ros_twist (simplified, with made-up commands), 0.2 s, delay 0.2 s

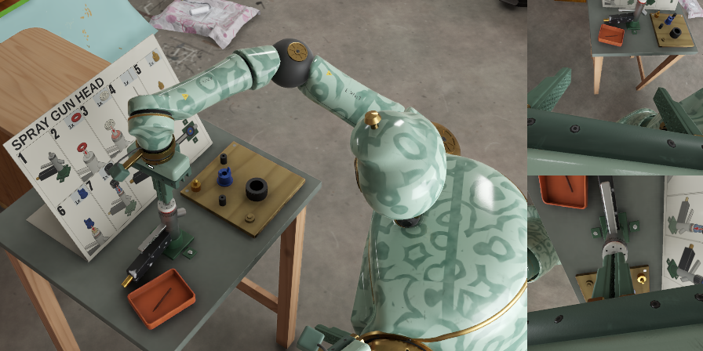R 604 -64 162, 0 0 -100, 96 -28 0, 3. L 275 272 317, 61 -45 -65, -60 -80 -1, 110. Base. Camera 213 651 1125, 17 -64 -75, -96 -27 1

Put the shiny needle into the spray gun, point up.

right_twist: {linear: {x: 0.000, y: -0.002, z: 0.006}, angular: {x: 0.00, y: 0.00, z: 0.00}}
right_gripper: {position: 0.000}
left_twist: {linear: {x: 0.000, y: 0.000, z: 0.000}, angular: {x: 0.00, y: 0.00, z: 0.00}}
left_gripper: {position: 0.110}
cmd_vel: {linear: {x: 0.000, y: 0.000}, angular: {z: 0.00}}
